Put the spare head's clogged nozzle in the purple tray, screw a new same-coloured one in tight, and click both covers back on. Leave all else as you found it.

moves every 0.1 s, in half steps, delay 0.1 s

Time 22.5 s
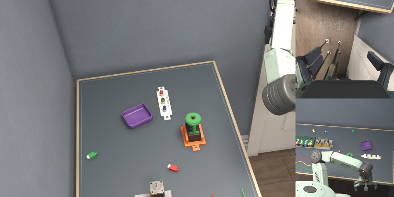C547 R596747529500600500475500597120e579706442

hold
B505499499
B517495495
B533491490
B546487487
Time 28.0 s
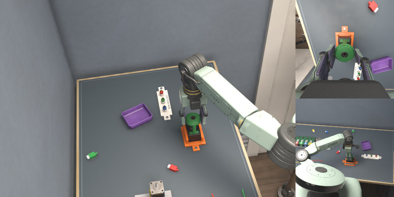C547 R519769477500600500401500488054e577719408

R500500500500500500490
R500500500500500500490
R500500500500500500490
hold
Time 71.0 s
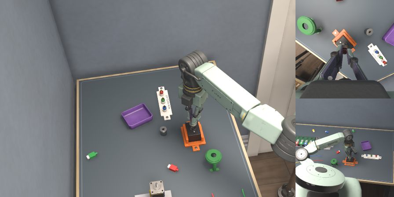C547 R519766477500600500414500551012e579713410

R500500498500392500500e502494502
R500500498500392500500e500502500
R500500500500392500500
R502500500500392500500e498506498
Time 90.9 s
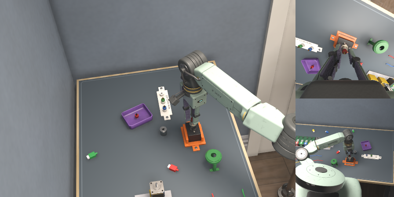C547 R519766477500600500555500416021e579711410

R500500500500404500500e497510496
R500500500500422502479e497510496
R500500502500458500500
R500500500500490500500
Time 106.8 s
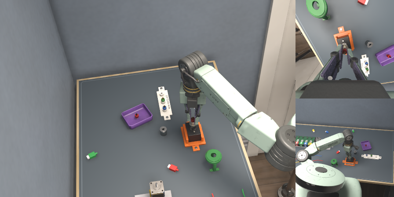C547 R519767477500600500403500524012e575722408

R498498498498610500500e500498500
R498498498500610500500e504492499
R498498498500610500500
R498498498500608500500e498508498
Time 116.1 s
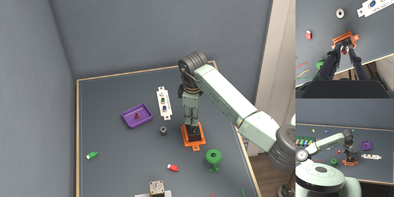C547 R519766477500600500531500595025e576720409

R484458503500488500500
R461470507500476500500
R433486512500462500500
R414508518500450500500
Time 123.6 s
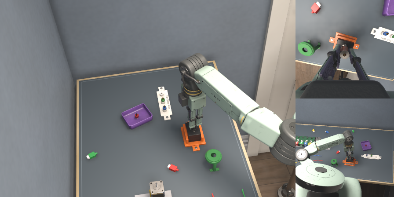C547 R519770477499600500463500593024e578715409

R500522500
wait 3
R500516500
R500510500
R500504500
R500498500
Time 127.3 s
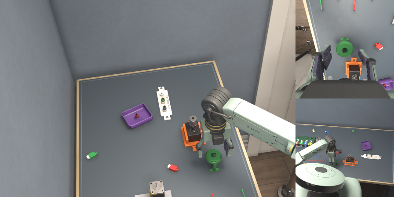C547 R534776446500600500401500488078e608718395

R500522500
R500510500
hold
R500500500
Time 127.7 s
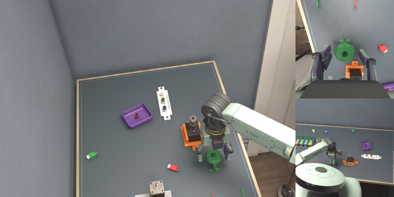C547 R534781446500600500401500488078e608720394

R500500500500500500460
R500500500500500500460
R500500500500500500460
R500500500500500500460
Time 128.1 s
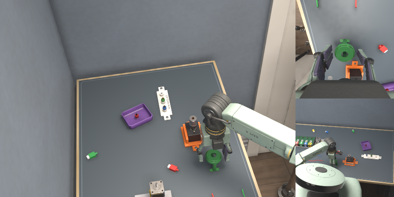C547 R534781446500600500401500488068e608720394

R500500500500500500460
R500500500500500500460
R500500500500500500490
R500500500500500500490
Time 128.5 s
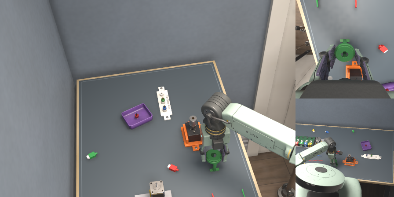C547 R534781446500600500401500488053e608720394

R500500500500500500490
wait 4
R500486500
R500468500
R500440500
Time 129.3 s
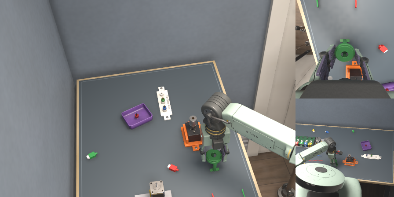C547 R534780446500600500401500488053e608720394

R500420500
R498404502
R496402511
R486410533
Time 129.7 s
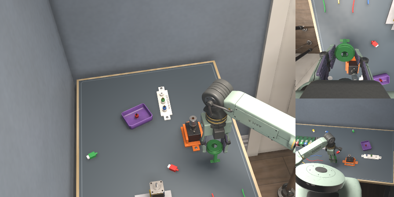C547 R534768446500600500401500488053e609713396

R474428556
R463452578
R459476589e411494536
R459492589e411508535
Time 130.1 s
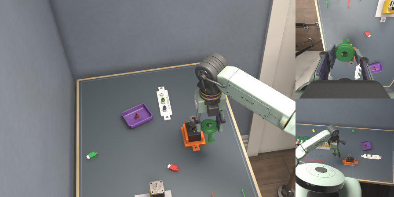C547 R530750454500600500401500488053e600704403

R460500582
R468506569
R477512551
R487518531
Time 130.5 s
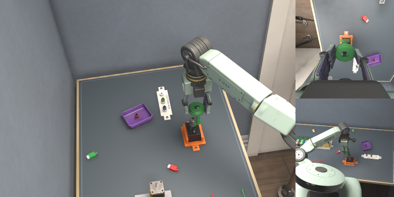C547 R521749473501600500401501488053e584704410

R494518511
R500510502
R500504500
hold
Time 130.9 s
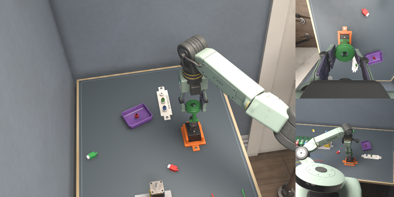C547 R519752477500600500401500488053e580705412

hold
R500502500
R500516500
R500532502
R500542502
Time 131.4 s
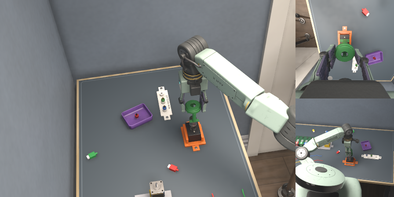C547 R519753477500600500401500488053e580705412

R500542500
R502542500
R500542500
R500534500
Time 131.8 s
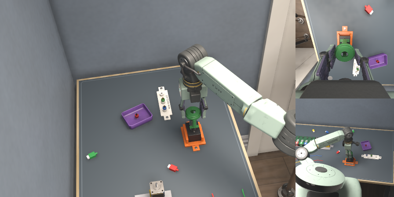C547 R519762477500600500401500488053e579709411

R500524500
R500518500
R500514500
R500508500
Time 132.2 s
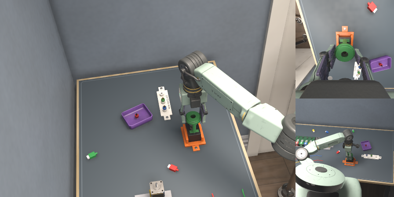C547 R519767477500600500401500488053e579712410

hold
hold
R500504500
R500510500
R500514500
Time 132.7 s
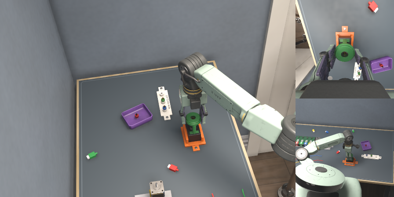C547 R519769477500600500401500488053e579712410

R500518500
R500522500
R500524500
R500524500
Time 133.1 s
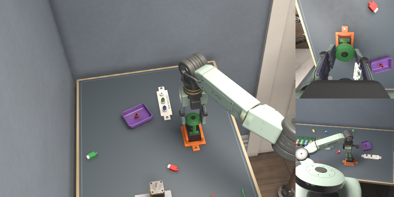C547 R519769477500600500401500488053e579712410

hold
hold
hold
R500514500
R500510500
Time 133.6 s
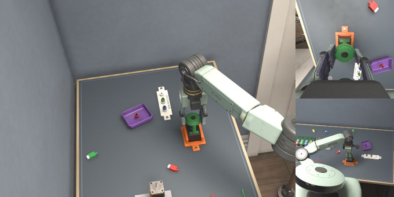C547 R519769477500600500401500488053e579713410

R500504500
R500500500
R500498500
hold
hold
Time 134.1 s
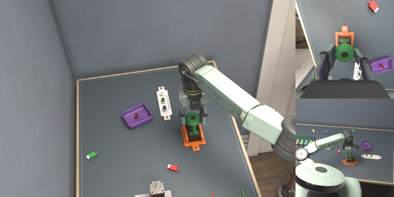C547 R519769477500600500401500488053e579712409

R500500500500500500517
R500496500500500500540
R500480500500500498540
R500458500500500498540
R502436502500500500540
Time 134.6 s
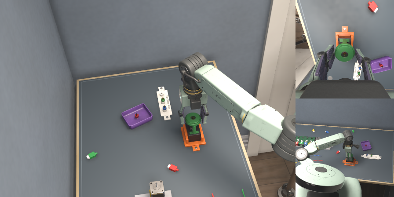C547 R519768477500600500401500488064e579712410

R506418501498500500540
R516416499498500500539
R524420500
R529434501
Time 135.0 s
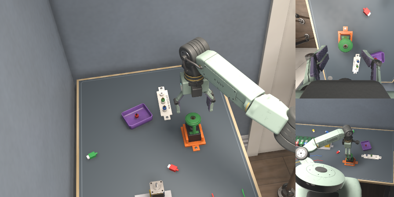C547 R521752477500600500401500488098e581705412

R529448501
R522466500
R514478499
R506490501
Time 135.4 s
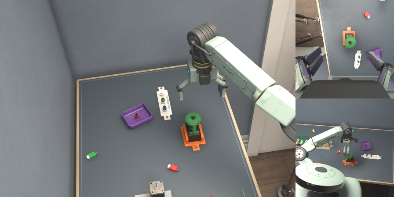C547 R526742478499600500401499488120e585700412

R502496500
hold
hold
hold
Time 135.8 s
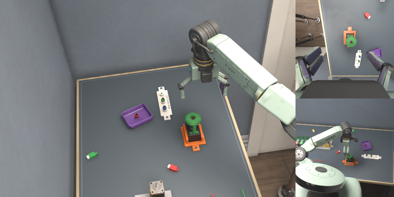C547 R527739478500600500401500488120e586699412

hold
hold
hold
hold
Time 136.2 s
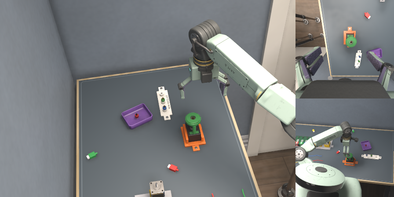C547 R527739478500600500401500488120e585699412

hold
hold
hold
hold
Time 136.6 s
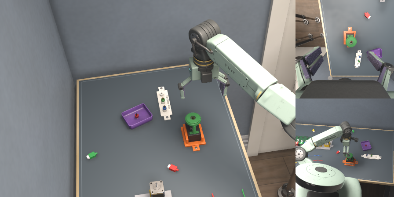C547 R527739478500600500401500488120e585699412

done
